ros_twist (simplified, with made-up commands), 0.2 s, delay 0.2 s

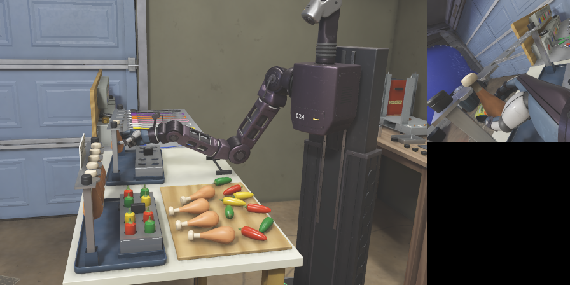R 537 -510 141, 95 -15 -26, -17 -99 -3, 35, tips 13 15 104, 20 61 105, 5 64 105, -9 36 47, -18 35 43. Base. Camera 1250 766 535, -65 -71 -27, -74 67 2

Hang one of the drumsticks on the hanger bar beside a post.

twist: {linear: {x: 0.000, y: 0.000, z: 0.000}, angular: {x: 0.00, y: 0.00, z: 0.00}}
gripper: {position: 0.037}
thumb: {thumb_x: -0.003, thumb_y: -0.038, thumb_z: 0.003}
index: {index_x: 0.001, index_y: 0.021, index_z: 0.001}
middle: {middle_x: 0.000, middle_y: 0.024, middle_z: 0.003}
ring: {ring_x: 0.000, ring_y: 0.000, ring_z: 0.000}
little: {little_x: 0.000, little_y: 0.000, little_z: 0.000}
cmd_vel: {linear: {x: 0.000, y: 0.000}, angular: {z: 0.00}}
